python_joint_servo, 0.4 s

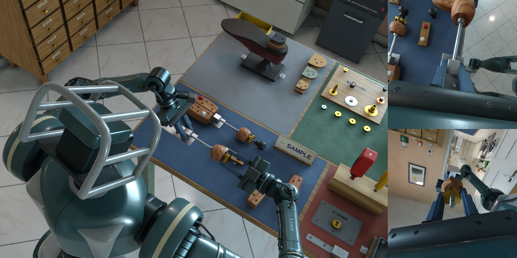R joints 28 68 -43 103 -18 60 52, 404 -183 176, 5 100 0, -88 4 -48, 33. L joints 61 23 -53 108 -98 87 -19, 412 -28 175, -3 -57 -82, -100 4 0, 22. Torso joints 412. Base. Camera -263 -386 1308, 51 25 -82, 54 -84 8
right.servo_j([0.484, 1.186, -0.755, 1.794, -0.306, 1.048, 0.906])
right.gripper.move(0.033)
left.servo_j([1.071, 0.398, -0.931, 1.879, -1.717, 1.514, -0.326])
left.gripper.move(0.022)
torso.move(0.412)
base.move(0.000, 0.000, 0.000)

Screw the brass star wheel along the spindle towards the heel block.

right.servo_j([0.613, 1.233, -0.933, 1.791, -0.209, 1.035, 1.721])
right.gripper.move(0.028)
left.servo_j([1.068, 0.404, -0.922, 1.882, -1.706, 1.512, -0.338])
left.gripper.move(0.000)
